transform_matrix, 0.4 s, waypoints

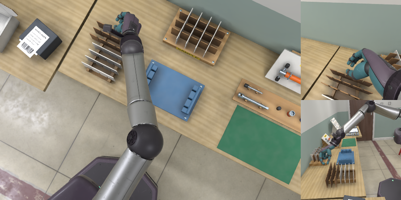R 586 540 143, -23 53 -82, 92 40 0, 13, tips 15 32 124, 23 60 125, 6 61 125, -10 40 66, -21 39 60. Camera 383 78 1389, 8 12 -99, 77 -64 -1
matrix: -0.324 0.918 -0.229 0.586 0.750 0.397 0.529 0.540 0.576 0.000 -0.817 0.143; gripper: 0.013; thumb: 0.015 0.032 0.124; index: 0.023 0.060 0.125; middle: 0.006 0.061 0.125; ring: -0.010 0.040 0.066; little: -0.021 0.039 0.060

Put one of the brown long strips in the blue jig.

matrix: -0.317 0.921 -0.225 0.581 0.754 0.389 0.530 0.536 0.576 -0.001 -0.818 0.074; index: 0.023 0.061 0.125
